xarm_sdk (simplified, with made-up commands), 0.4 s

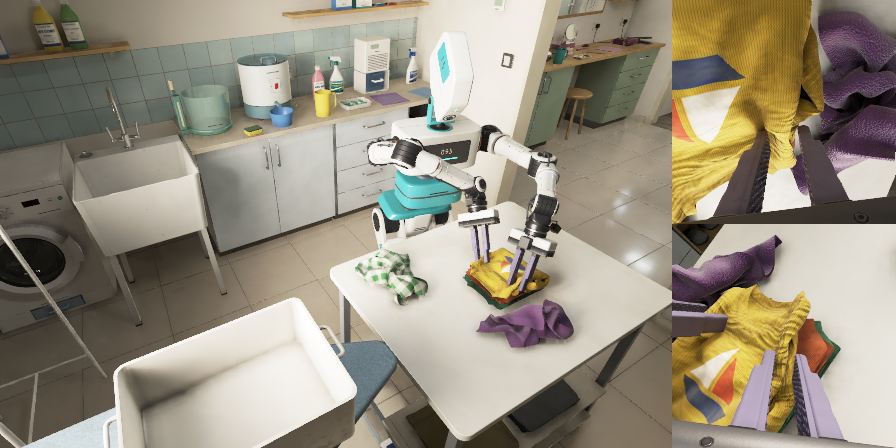R 533 -31 72, 67 -14 -73, -65 -59 -48, 20. L 670 6 75, 27 -31 -91, 93 31 17, 31. Base. Camera 1408 -749 952, -80 19 -57, 25 97 -3
right.set_servo_cartesian([533.2, -30.9, 72.4, -146.3, -29.3, -65.7])
right.set_gripper_position(133)
left.set_servo_cartesian([670.5, 5.8, 74.6, 169.3, 22.0, 104.3])
left.set_gripper_position(204)
base.move(0.0, 0.0, 0.0)

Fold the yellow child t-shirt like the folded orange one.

right.set_servo_cartesian([510.1, -29.3, 91.4, -146.5, -28.8, -65.4])
right.set_gripper_position(205)
left.set_servo_cartesian([673.2, 13.1, 97.5, 169.2, 22.0, 104.2])
base.move(0.0, 0.1, 0.0)
